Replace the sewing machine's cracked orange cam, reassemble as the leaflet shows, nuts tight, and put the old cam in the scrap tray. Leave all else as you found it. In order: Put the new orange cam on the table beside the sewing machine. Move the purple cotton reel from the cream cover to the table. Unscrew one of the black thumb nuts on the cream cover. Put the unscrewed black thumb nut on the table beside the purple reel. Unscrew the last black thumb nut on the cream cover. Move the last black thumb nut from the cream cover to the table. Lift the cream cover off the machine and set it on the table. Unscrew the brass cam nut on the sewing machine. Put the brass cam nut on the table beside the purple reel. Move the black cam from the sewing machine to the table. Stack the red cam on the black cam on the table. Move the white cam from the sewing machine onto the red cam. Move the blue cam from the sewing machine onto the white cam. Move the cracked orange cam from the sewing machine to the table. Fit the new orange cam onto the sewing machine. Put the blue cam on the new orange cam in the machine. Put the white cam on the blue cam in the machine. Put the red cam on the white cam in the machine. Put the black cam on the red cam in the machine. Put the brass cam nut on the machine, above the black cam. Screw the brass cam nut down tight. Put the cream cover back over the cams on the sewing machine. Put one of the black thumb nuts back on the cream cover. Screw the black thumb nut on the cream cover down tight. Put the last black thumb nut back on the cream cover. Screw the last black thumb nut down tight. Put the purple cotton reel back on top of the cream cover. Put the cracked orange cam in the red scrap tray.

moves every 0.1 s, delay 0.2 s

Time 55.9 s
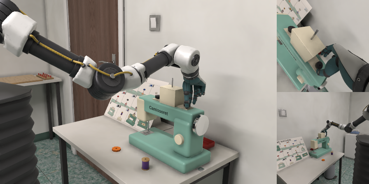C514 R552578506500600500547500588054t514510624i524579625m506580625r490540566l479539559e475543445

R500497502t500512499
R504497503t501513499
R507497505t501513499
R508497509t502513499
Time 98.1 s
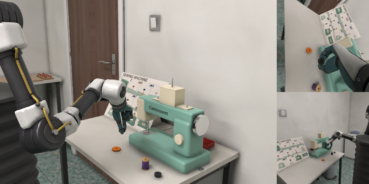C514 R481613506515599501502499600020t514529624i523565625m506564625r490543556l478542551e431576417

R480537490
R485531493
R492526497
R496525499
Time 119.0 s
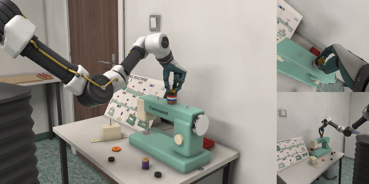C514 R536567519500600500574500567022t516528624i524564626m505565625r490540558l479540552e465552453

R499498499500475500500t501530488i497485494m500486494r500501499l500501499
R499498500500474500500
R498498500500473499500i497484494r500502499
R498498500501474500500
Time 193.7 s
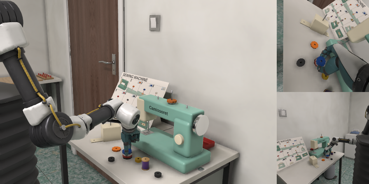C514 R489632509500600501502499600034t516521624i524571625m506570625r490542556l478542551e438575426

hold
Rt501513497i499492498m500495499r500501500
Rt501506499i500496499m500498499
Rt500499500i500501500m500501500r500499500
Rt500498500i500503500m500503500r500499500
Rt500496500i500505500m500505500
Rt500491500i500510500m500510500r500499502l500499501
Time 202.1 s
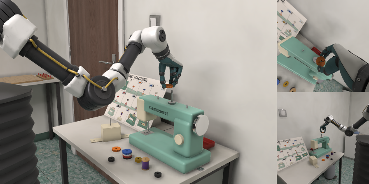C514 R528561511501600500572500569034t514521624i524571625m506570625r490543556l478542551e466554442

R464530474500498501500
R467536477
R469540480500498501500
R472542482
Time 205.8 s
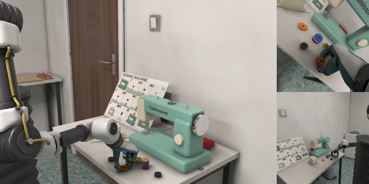C514 R487638484500600500566500575040t515519624i524574625m507573625r490543556l478542551e422575403

Rt500495500r500499504l500499504
Rr501497504l501498504
Rr501498504l501498503
Rt500501500l501499503
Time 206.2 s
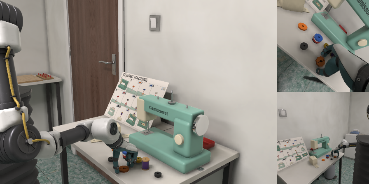C514 R487638484500600500566500575056t515511625i524582625m507582626r490541561l478540555e422575403

Rr500500502
Rr499500502l500500501
Rl500500501
Rl500500501
R499496501r500501501
R499491501
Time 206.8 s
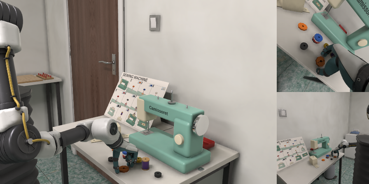C514 R487638484500600500566500575055t515512625i524582625m507582626r490539565l479538559e422575403

R499482500
R500475500
R500476501
R499482501
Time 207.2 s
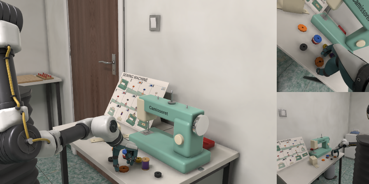C514 R486632483500600500566500575055t515512625i524582625m507582626r490540566l479539559e424574401

R499490501
hold
R500498501
hold
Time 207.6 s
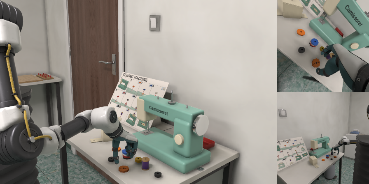C514 R486627483500600500566500575055t515512625i524582625m507582626r490540566l479539559e426573399

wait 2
Rt500496500i499505501m499493497
Rt500488501i496513501m498474484
Rt500481499i494520499m499464465
Rt500480498i493518497m501472458
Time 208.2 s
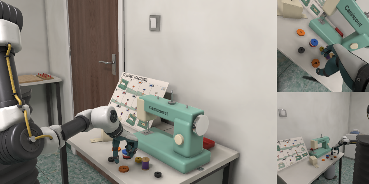C514 R487627483500600500566500575057t515508625i523587626m505572621r490540566l479539559e426573399

Rm501487467
Ri497505499m501497483
Rm500499493
hold
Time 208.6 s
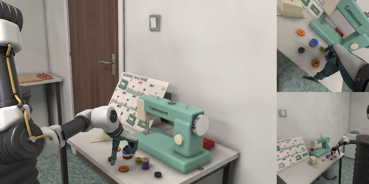C514 R487627483500600500566500575071t515488623i516605624m506544577r490540566l479539559e426573399

hold
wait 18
R499500507500498500500t500513502i500486502
R499502515500496500500t500517500i499482498
R498504526501491501500t500515499i500484496
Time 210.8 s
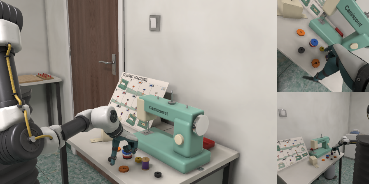C514 R486627484500600500565500576068t515490624i515603624m506543574r490540566l479539559e426573400

R496505535502487502500t500510493i500488486
R492503539502483503500t500506492i500495493
R489501539502481503500t500503494i500496492
R487500536502481503500t500504493
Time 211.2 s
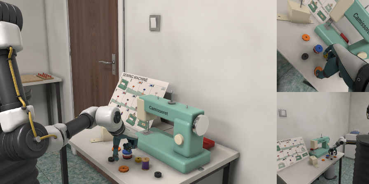C514 R484629499496600502548500588039t515509617i515582614m506543574r490540566l479539559e426577412

R486501535502481504500t500503499i500498499
R487503535501481504500t500506498i500495499m500500498r500500498l500501499
R489506536501482504500t500501499i500499500m500501500r500500501l500500501
R490509538501483503500t500504499i501497499m500500499r500500499l501500500
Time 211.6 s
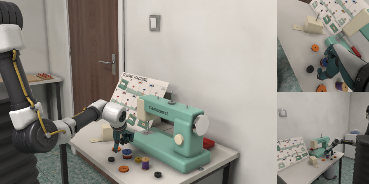C514 R479631512491600502526500597034t515512615i515580612m506543574r490540566l478539559e428578426

R490510537501484503500t500506499i501495499m500500497r500500497l501501498
R492508528501489502500t500508499i501492498r500500497l501501497
R496506517500494501500t500497497i499504500m500500502r500500501l500500501
R497503508m500500503r500500502l500500502
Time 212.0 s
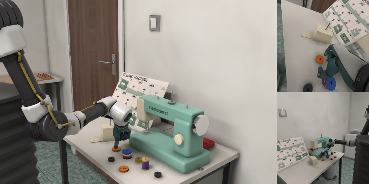C514 R475635526487599501504500600025t515519613i516573611m506544571r490540563l479540557e431577443

R499500502r500500502l500500502
Rr500500501l500500501
hold
R499498500
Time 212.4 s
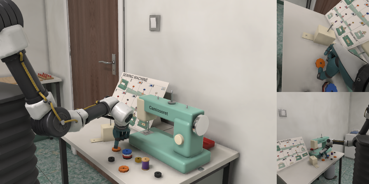C514 R475636528486599500502500600034t515513610i515580611m506544574r490540566l479539560e431576446

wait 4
R499498499
hold
hold
hold
R499502498
R500506497
R500511497
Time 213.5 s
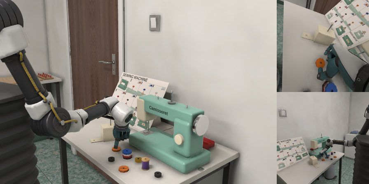C514 R475636528486599500502500600034t515513610i515580611m506544574r490540566l479539560e431576445

R500513498
R499510499
R499506500
hold
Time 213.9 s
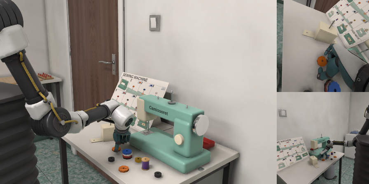C514 R475641527486599500502500600034t515513610i515580611m506544574r490540566l479539560e431576446

hold
Rt500505497i501495497
hold
Ri501496497
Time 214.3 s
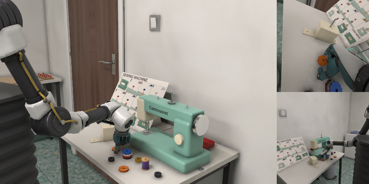C514 R475641527487599500502500600034t516513610i515580611m506544574r490540566l479539560e431576446

Rt501505499i501498499
Rt501505500i501495500
hold
Rt500503500i500495500
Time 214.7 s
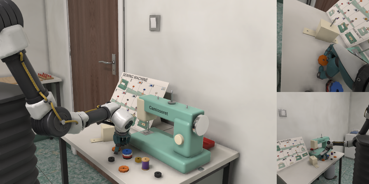C514 R475642527486599500502500600025t516519606i517575608m506544574r490540566l479539560e431576446

Rt500501499i500498499
Rt500504499i500496498m500500497r500500497l500500498
Rt500507498i501493497l501500497
Rm500500497r500500497
Rt501508498i501492498m500500497r500500497l501501497
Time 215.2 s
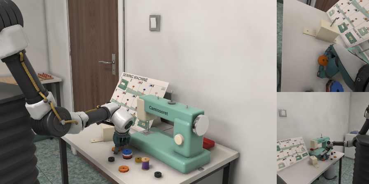C514 R475643527486599500502500600022t516521606i517572607m506544572r490540564l479539558e431576446

Rm500500497r500500497
Rm500500497l500500498
Rt501508498m501500497r500500497l500500498
hold
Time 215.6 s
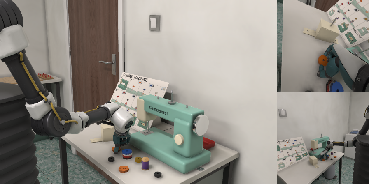C514 R475643527486599500502500600022t516521606i517572607m506544568r490540560l479540555e431576446

R499497500m500500497r500501497l500501498
R499493500
R499488500m500500497l500501498
R500483499
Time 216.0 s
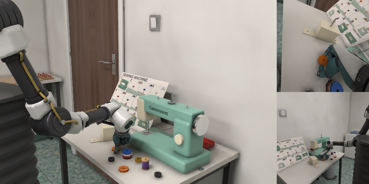C514 R475642527486599500502500600022t517521607i517572607m506544565r490541557l478541553e431576446

R504477498500502500500m500501498r500501499l500501499
R511470495500504500500
R517463493500506500500
R522456492500509501500r499502499
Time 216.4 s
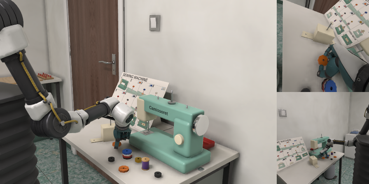C514 R477633526487599501505500600022t517521607i517572607m506544563r490542556l478542551e432576443

R524452491500511501500
R523452491499512500500
R523452491499513500500
R524452491500514500500
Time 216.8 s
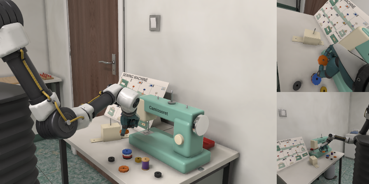C514 R487614522486599502520500598022t517521607i517572607m506545562r490543556l478542551e440574437

R525452492500515500500
R526452493499515500500
R527453493499514500500
R528455494499514500500
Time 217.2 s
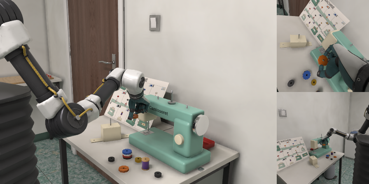C514 R498595519487599505540501592022t517521607i517572607m506545562r490543556l478542551e449569433

R530456496500514500500
R532457497500513500500
R536458498499513500500
R538462500499512500500
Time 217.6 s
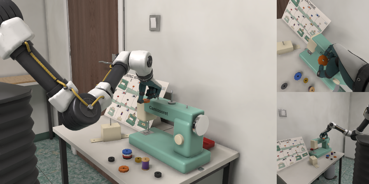C514 R511577517488599507558501582022t517521607i517572607m506545562r490543556l478542551e460562435

R539468502500510500500
R540473503500508500500
R534480503500506499500
R524489503500504499500
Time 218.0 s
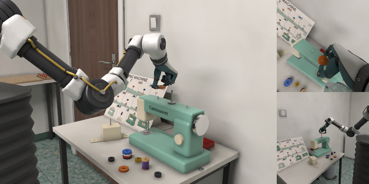C514 R528564518488599508569502572022t517521607i517572607m506545562r490543556l478542551e468552445

R513499501
R505509500500501499500
R500514500
R498513500
